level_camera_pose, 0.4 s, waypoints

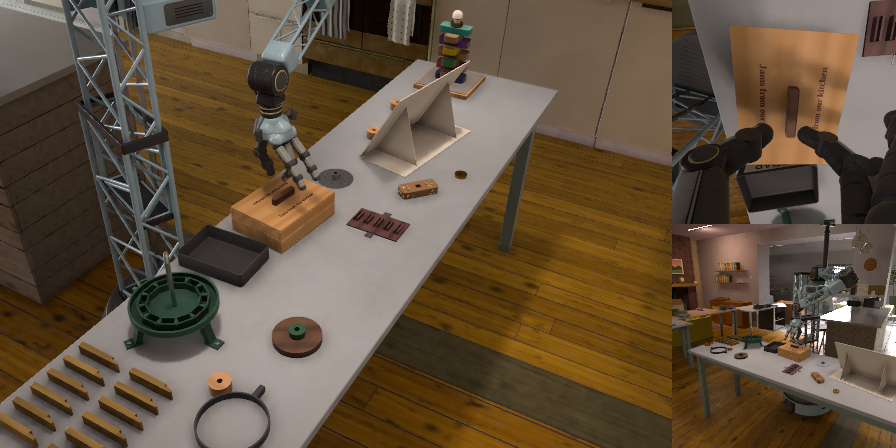R -155 1026 1651, 5 100 -4, 80 -6 -60, 28, tips 0 -25 176, 30 115 165, 0 26 178, -30 115 165. Base. Camera 1194, 1 59 81, 100 -1 0
R461757663505600496580494440028t500500500i500500500m500500500r500500500 B500500500

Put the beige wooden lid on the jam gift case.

R457746664504600496580494440024i500510492m500496500r500510492
